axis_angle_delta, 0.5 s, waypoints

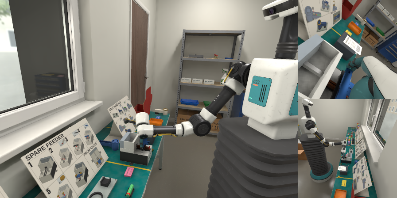R 454 -382 879, -1 -2 -100, -41 -91 3, 95, tips 15 -9 124, 24 102 125, 6 102 125, -10 40 60, -21 40 54. Base. Camera 619 530 1424, -19 -94 -27, -98 19 4

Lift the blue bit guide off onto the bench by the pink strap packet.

position: 0.1 2.8 1.6; rotation: 0.01 0.00 1.00 20.9; gripper: 8.1; thumb: 0.0 1.7 0.3; index: -0.1 -1.0 0.2; middle: -0.1 -0.8 0.0; ring: -0.1 0.2 -0.3; little: 0.0 0.1 -0.3
base: 0.0 0.0 0.0
